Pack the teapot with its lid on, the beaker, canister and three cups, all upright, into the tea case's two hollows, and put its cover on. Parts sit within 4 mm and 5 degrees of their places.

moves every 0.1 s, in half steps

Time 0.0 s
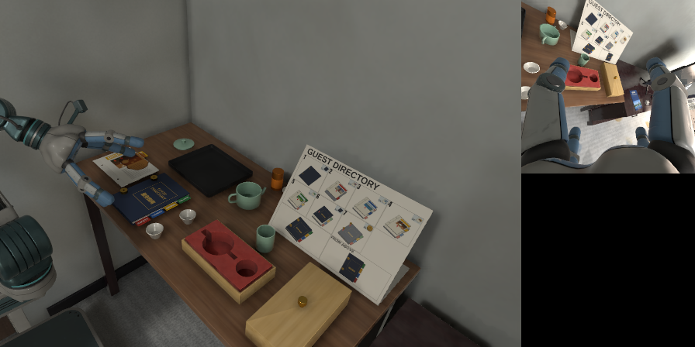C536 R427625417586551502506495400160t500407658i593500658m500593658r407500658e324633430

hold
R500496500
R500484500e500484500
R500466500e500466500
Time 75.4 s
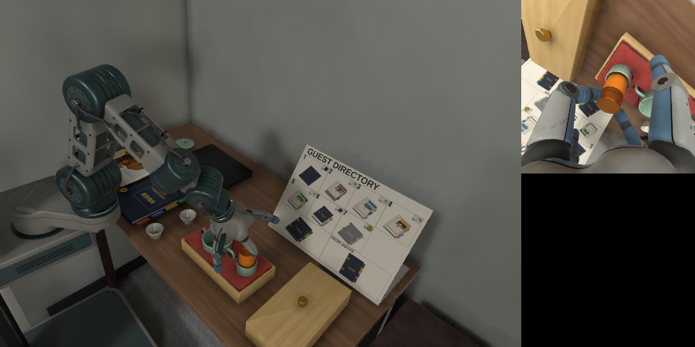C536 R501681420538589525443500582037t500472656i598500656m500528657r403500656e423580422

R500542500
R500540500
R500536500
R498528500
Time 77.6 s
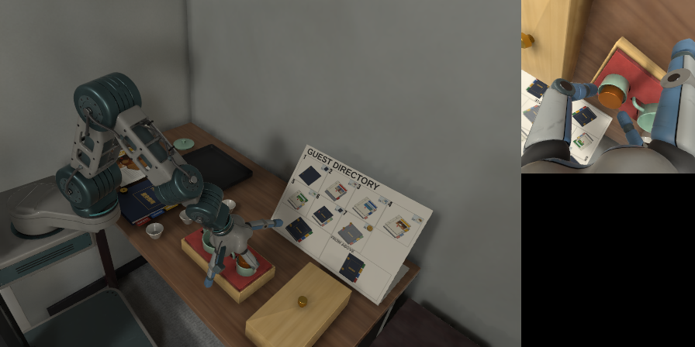C536 R501689420538589525443500582055t500463657i623500639m500537657r378500639e428583419

R500466500r498500499
R500472500
R500484502
hold
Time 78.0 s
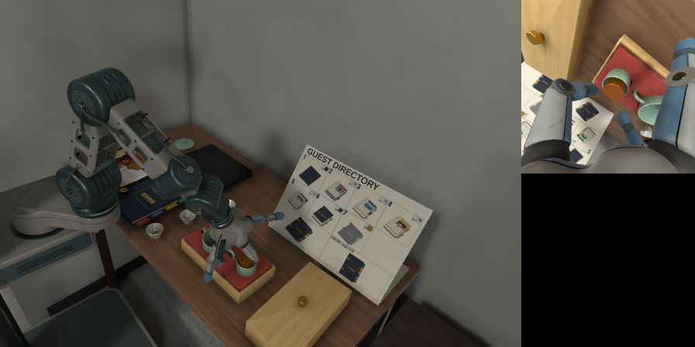C536 R501684420538589525443500582055t500463657i624500638m500537657r376500638e425581421

hold
R500500500
hold
Rt500506500m500495500
R494500504500504500500t500512500m500489500
R488500510502510500500t500512500m500489500
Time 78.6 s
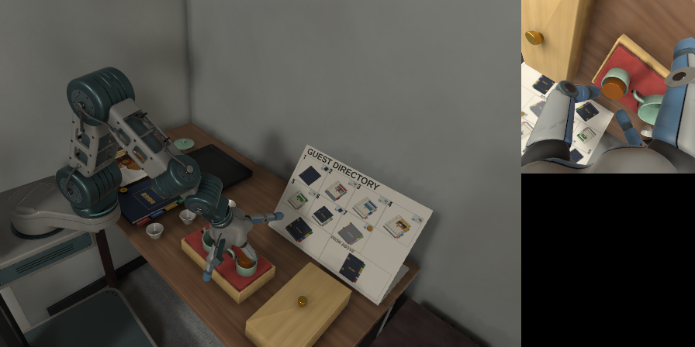C536 R500684421538589525445500583040t500471658i624500638m500530657r376500638e424581421

R481498519502518500500m500489500
R475498523502526502500t500505498i499500501m500492497r501500501
R469498529504532500500t500503500i501500500m500497500r500500499
R463498535506536500500t500506498i499500501m500492497r501500501
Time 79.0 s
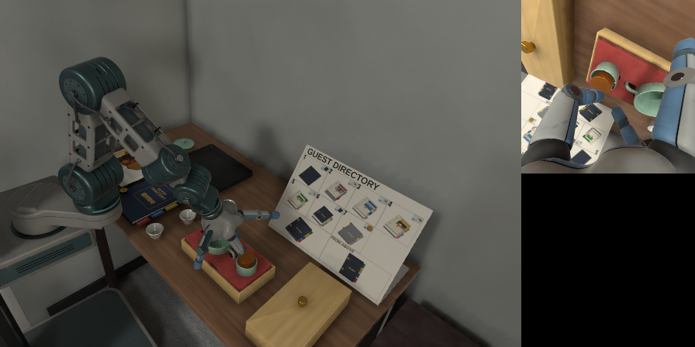C536 R495684426542588520462498593025t500478657i624500638m500522656r377500639e419579427

R459500537508538500500t500512495i495500505m500483492r504500504
R459500539510538500500t500502499i499500500m500497499r499500500
R461500537512538500500t500505498i496500503m500493497r503500503
R463500535512536500500t500493504i503500497m500510506r498500498e464496563
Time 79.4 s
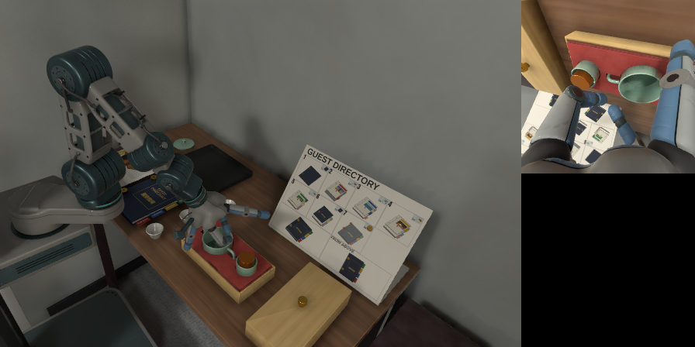C536 R487684433547587514489490599008t500485654i621500641m500512653r379500640e409576437

R463502535512534500500r498500498e474498579
R463502537514534500500e476500581
R461502535516534500500e472500571
R461502533516534500500e468500561
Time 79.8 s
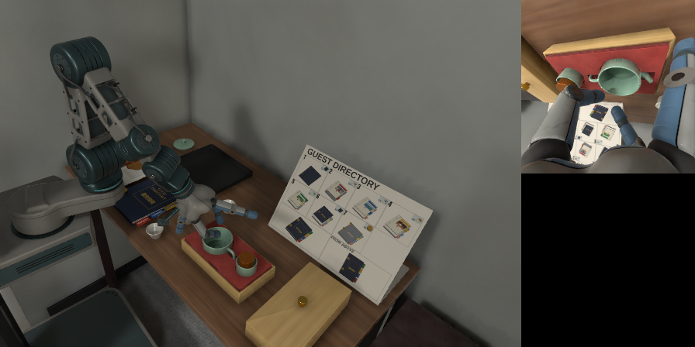C536 R479684440551586511514479597023t500479657i624500638m500521658r376500638e403576453

R461502535518536503500e466500553
R461502535518536503500e465500547
R461502533518534503500e463500541
R461502535520534505500
